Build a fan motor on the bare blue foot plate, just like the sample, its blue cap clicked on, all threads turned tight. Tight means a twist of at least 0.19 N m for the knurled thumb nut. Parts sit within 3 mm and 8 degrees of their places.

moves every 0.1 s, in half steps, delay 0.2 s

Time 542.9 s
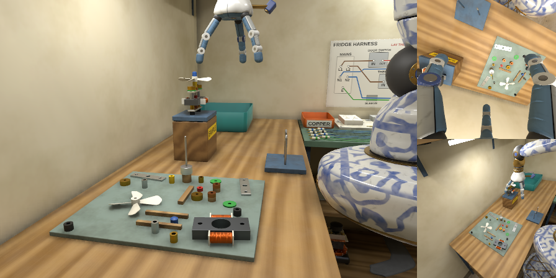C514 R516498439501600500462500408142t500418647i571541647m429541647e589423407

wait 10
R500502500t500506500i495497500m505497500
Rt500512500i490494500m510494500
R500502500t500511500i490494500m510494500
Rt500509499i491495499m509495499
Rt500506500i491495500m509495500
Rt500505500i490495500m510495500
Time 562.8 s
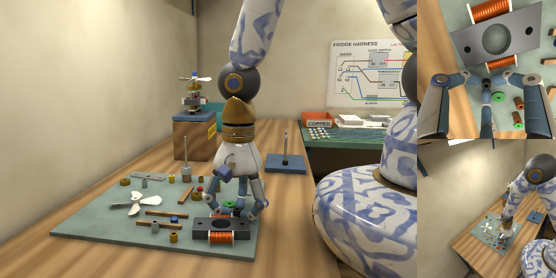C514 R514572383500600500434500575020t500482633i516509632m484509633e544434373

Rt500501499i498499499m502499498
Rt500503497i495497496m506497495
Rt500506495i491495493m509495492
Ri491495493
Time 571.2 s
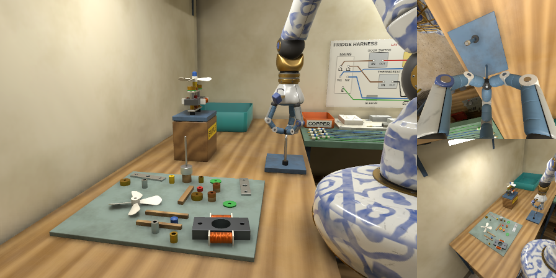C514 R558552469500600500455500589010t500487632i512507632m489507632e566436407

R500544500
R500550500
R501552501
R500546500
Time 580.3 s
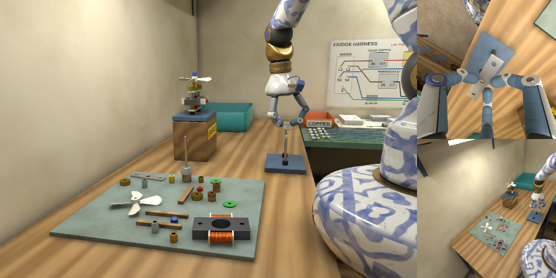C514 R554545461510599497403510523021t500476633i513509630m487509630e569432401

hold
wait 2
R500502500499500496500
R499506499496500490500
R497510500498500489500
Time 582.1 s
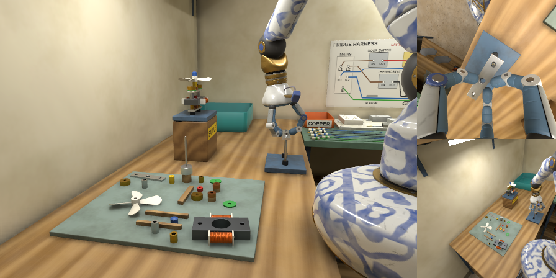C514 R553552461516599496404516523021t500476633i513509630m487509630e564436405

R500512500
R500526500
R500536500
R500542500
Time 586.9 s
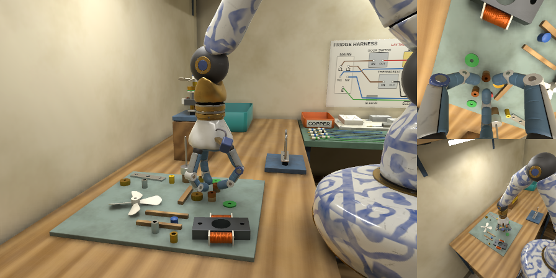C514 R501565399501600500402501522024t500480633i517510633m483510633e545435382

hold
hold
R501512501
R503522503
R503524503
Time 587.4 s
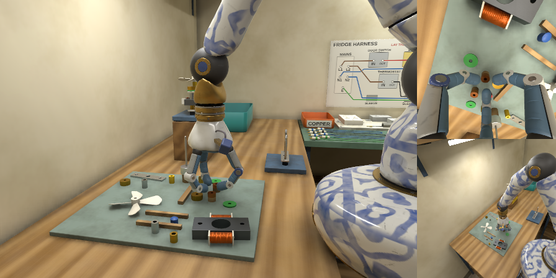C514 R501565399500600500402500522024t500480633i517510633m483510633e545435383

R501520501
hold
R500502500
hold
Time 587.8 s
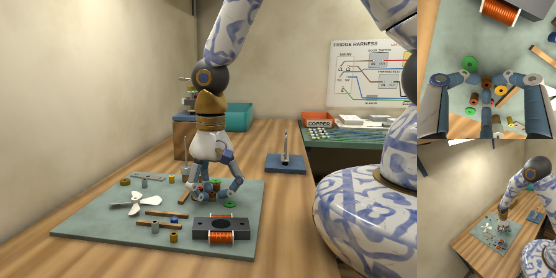C514 R502570399500600499402501522024t500480633i517510633m483510633e542438384

hold
Rt500506500i496497500m504497500
hold
Ri496497500m504498500
Rt500499500i495498500m505498500
Ri500500499m505498500
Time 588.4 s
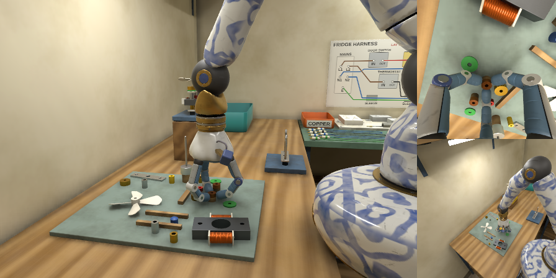C514 R502570399500600500402500522017t500484633i515508633m485508633e542438384

Rt500503498i497498497m503498497
Rt500506496i493496494m506497494
hold
hold
Rt500504498m505498497
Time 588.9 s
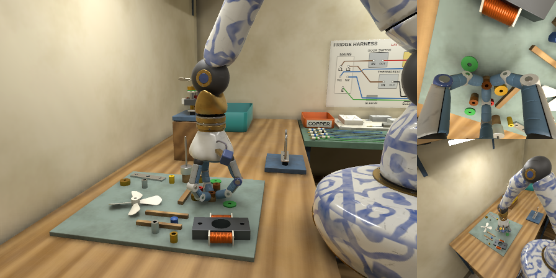C514 R502570399500600500402500522013t500485632i513507632m488506632e542438384

hold
Rm505498498
hold
R500490500
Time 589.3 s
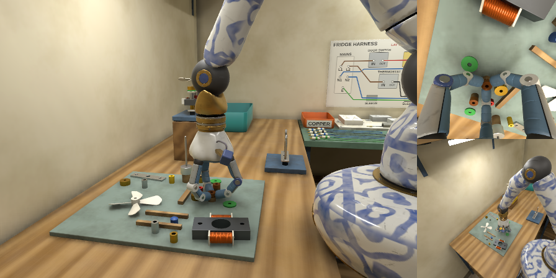C514 R502570399500600500402500522012t500486632i513507632m488506631e542438384

R500474500
R508446509
R522416524
R543408547i492496496m507498497
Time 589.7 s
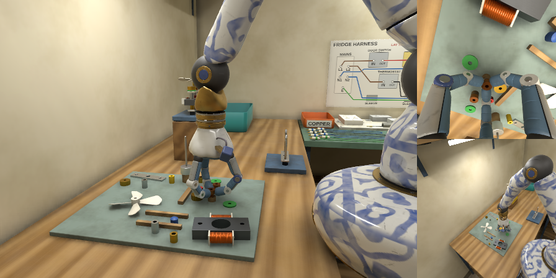C514 R502568399500600500402500522012t500486632i513507632m488506632e543437383

R565426573t500505497i491496495m508497496
R581446591t500506497i490495494m508497495
R588460598m509497494
R591466601i490494493
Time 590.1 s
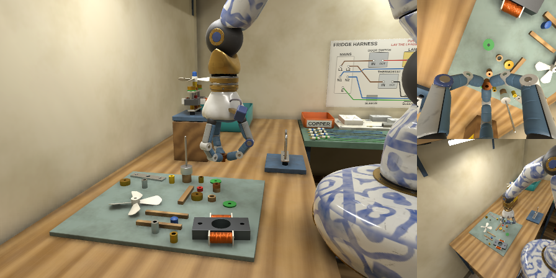C514 R510550409499600500402500522012t500486632i513507632m488507632e559428382

R591468604
R591468604501502499500
R591468601
R592476603
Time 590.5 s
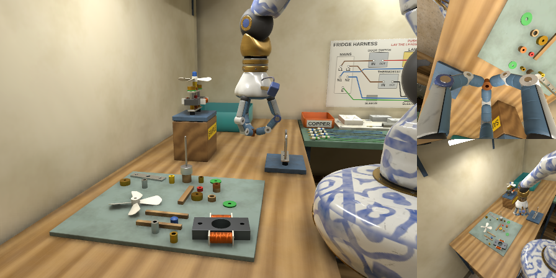C514 R529542431499600499402499522012t500486632i513508632m488506632e570426384

R591490604
R574526586
R546576553
R520600525
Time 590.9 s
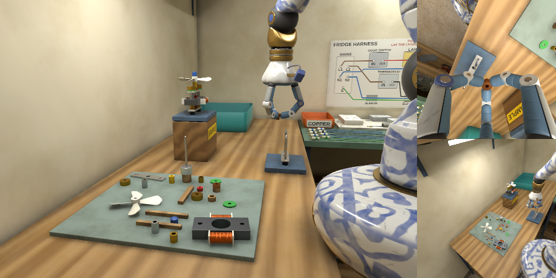C514 R549537453499600499403499523012t500486632i513507632m488506632e573427391

R507592507
R503570500
R501546499m508498496
R500524500
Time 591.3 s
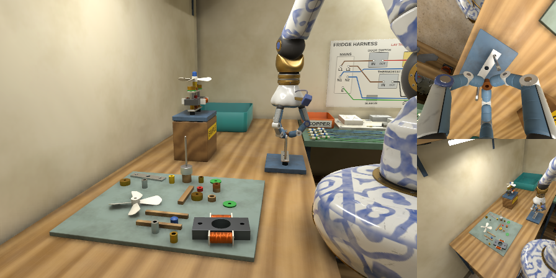C514 R555555460500600499403500523012t500486632i513507632m488506632e570434405

R499508499501500499500t500504497i491495494m507499497
Rt500503498i492496495m506500497
hold
Rm506499497
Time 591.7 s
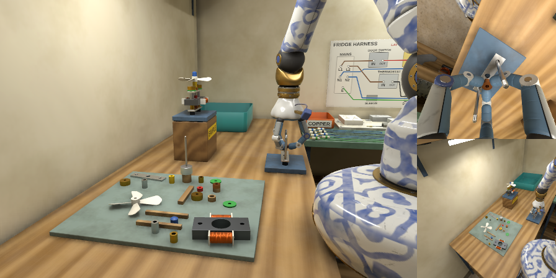C514 R555561460500600500403500523012t500486632i513508632m488507632e568437409

hold
R500500500
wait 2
R500502500501500501500
R501506499503500503500
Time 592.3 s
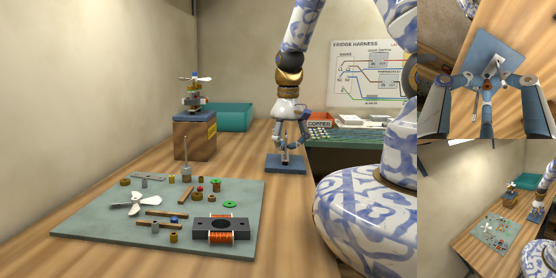C514 R555561460500600500403500523012t500486632i513508632m488508632e568436409

R500510497503500503500
R499510499
R500510500
R500512500
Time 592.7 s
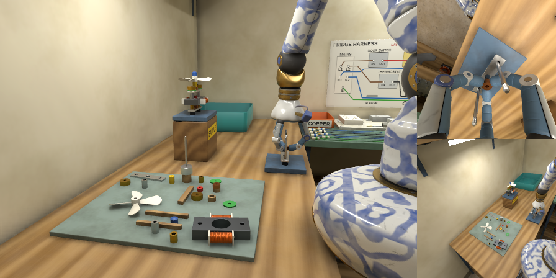C514 R555563460499600502403498523012t500486632i513508632m488508632e568437409

R500512500
R500510500
R500508500
hold
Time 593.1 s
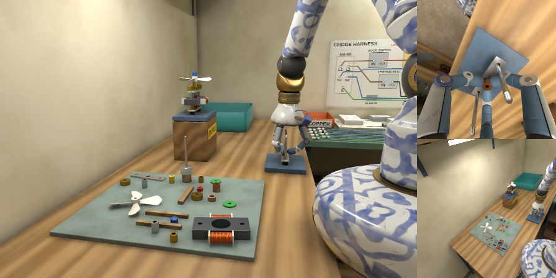C514 R555565460499600502403498523012t500486632i513508632m488508632e568438411

hold
R500502500i493497495m505498497
Rt500501499i497499498m502499499
Rt500499500i500500501m499500500
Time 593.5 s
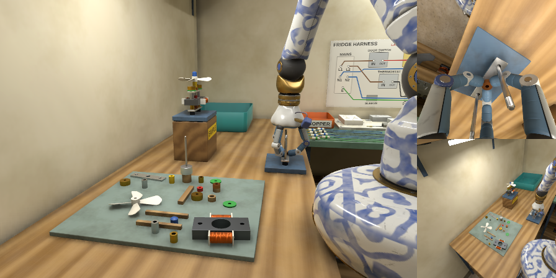C514 R555566460499600502403498523012t500486632i513508632m488508632e568438411

R501500499i501500500m499501500
R501498499t500498500i502501500m498502500
R500496500t500498500i502501500m498502500
Rt500497500i502501500
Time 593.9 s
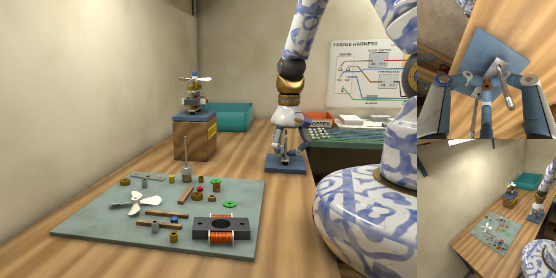C514 R555566460498600502403498523015t500485632i513508632m487508632e568438411

R500494500m498501500
R500482500
R500464500
R500430500
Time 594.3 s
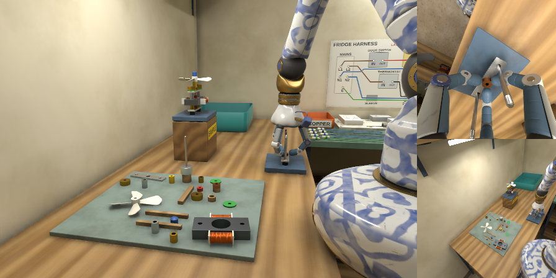C514 R555566460499600502403498523020t500482632i516509632m485510632e568438411

R500396497
R492380486
R480384469497504500500
R454428436497514500500
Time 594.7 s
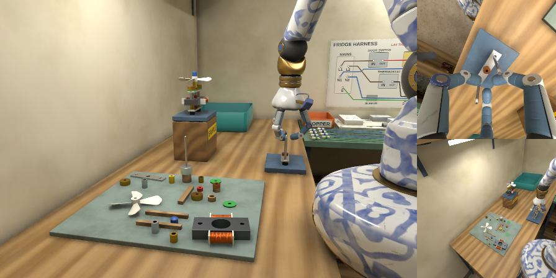C514 R555551460498600502403498523021t500482632i516509632m484510632e571431401

R432476405499522499500
R419506389499524499500
R420516386497526500500
R421518385496526501500
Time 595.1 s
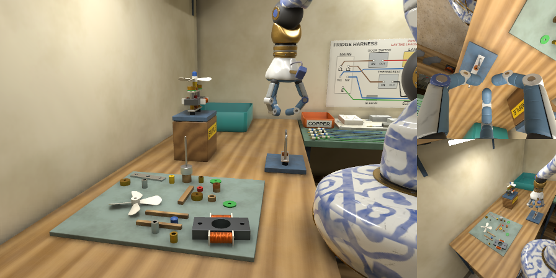C514 R546535447499600502405498532021t500482632i516509632m484510632e575425385

R421518385497526500500
R420520386499528501500
R420520386497528503500
R418518385496526501500
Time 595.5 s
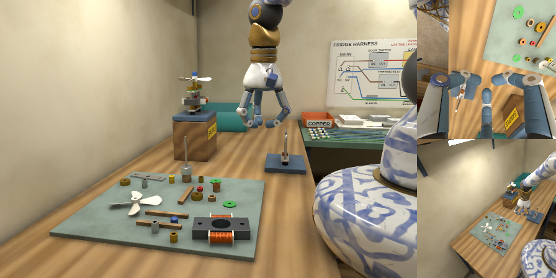C514 R529538422500600502413499550021t500482632i516509632m484510632e574423377

R420518384496526501500
R420520384497526500500
R421520385499526501500
R420520386497526503500
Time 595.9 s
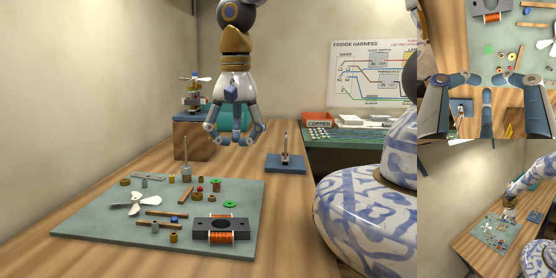C514 R512542398500600501425499567021t500482632i516509632m484510632e567424374

R422524387497526503500
R430544398497520503500
R441564416497514503500
R461574446
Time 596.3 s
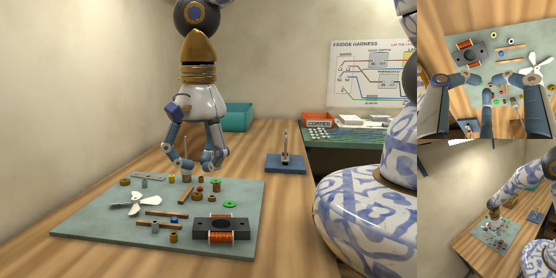C514 R494547374501600501440500580021t500482632i516509632m484510632e554429370

R483572472
R495554488
R499534496
R500514500
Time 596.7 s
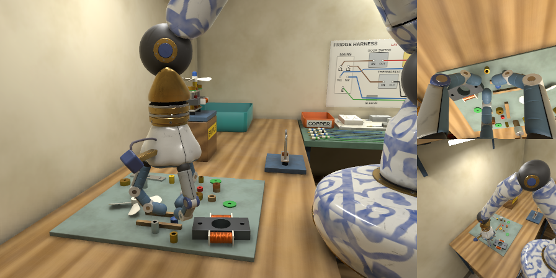C514 R486560362501600501445500584021t500482632i516509632m484510632e539437366

hold
R500500500
hold
hold
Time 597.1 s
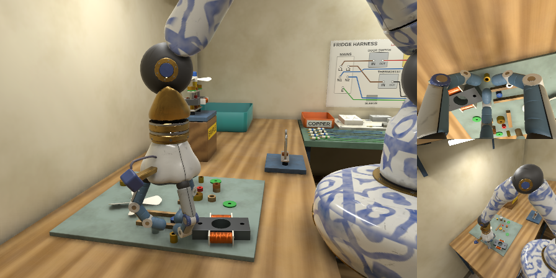C514 R485566361500600500445500584021t500482632i516509632m484510632e536439366

hold
R501512501
R503526500
R503526500
R501520501
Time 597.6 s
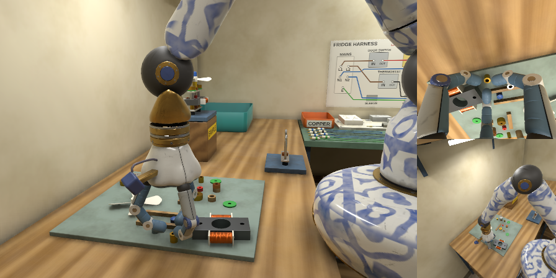C514 R486568361500600500445500584021t500482632i516509632m484510632e535440366

R500510500500500500500
hold
R500500500
R500500500
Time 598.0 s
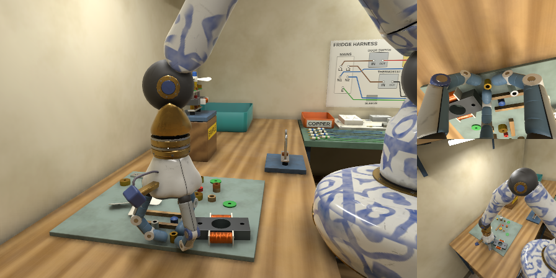C514 R486572361500600500445500584021t500482632i516509632m484510632e533442366

Rt500503500i498499500m502498500
Rt500505500i496498500m504497500
hold
Rt500504500i496497500m504497500
Rt500504501i496497500m504497500
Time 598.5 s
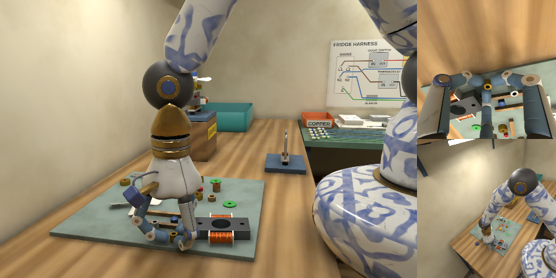C514 R486572361500600500445500584017t500484632i515509632m485509633e533442365

Ri496497500m504498500
Rt500499500i499500499m501500499
Rt500502497i496498496m505498496
Rt500505495i492496493m508496493
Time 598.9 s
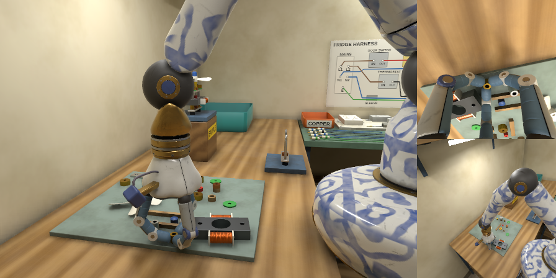C514 R486571361500600500445500584009t500488633i511506633m489506634e533442365

Rt500507495i490495493m510495493
Ri491495494
Rt500505497
hold
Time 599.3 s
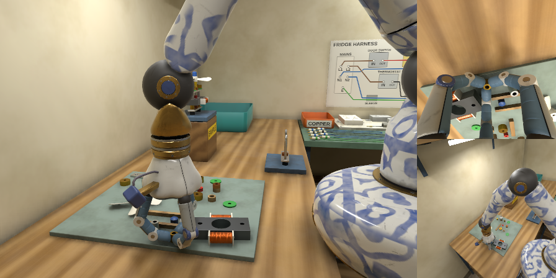C514 R486572361500600500445500584008t500489631i511506631m489506632e533442365

hold
R501482501
R507462507
R519438526500502500500
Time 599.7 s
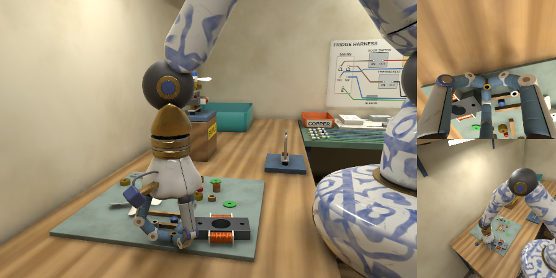C514 R486571361500600500445500584008t500489631i511506632m490506632e533442365

R536422548500504500500
R555432574500506500500
R570452593500510497500
R577464604500510497500
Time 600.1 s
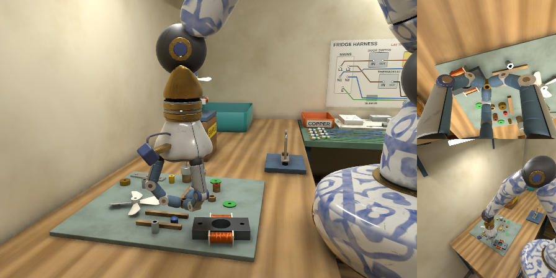C514 R491557368499600500447499585007t500489631i511506632m490506632e543434368

R581470608501510499500
R581472608501510499500
R579472609500510497500
R581472608500512497500
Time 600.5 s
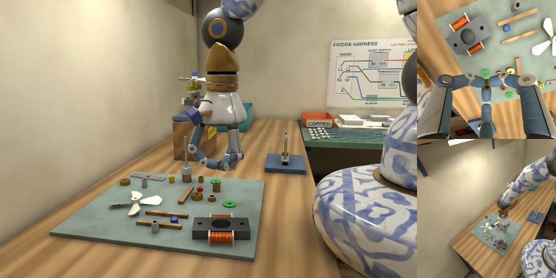C514 R508549391499600500453500588007t500489631i511506632m490506632e559427374

R581472608501512499500
R581472608501510499500
R581472608502510496500
R581472608502512496500
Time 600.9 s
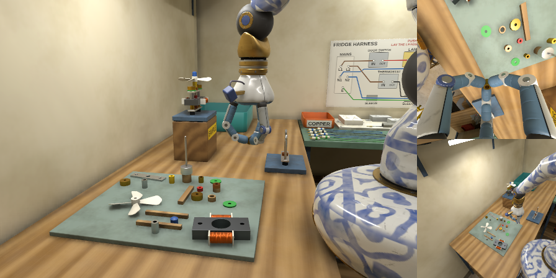C514 R525543414499600499461500592007t500489631i511506632m490506632e571424376

R581474608501510499500
R578482605501510499500
R571494595503510497500
R554516573
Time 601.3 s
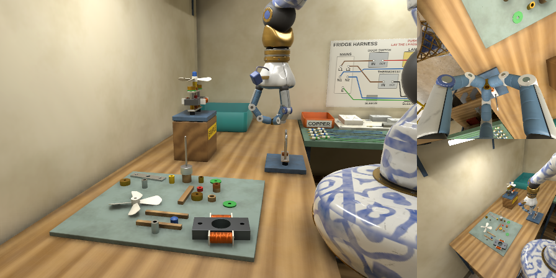C514 R542537437499600499468500595007t500489631i511506632m490506632e575424380

R538538550501502499500
R520538528
R509528513
R503514503
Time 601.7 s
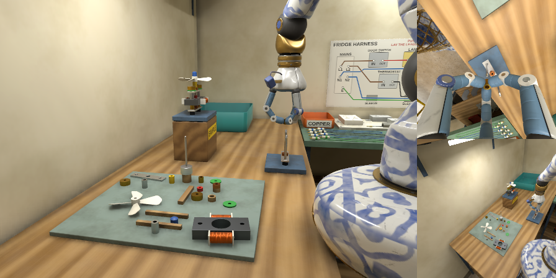C514 R553542451500600499471501596007t500489631i511506632m490506632e572427390

hold
hold
hold
hold
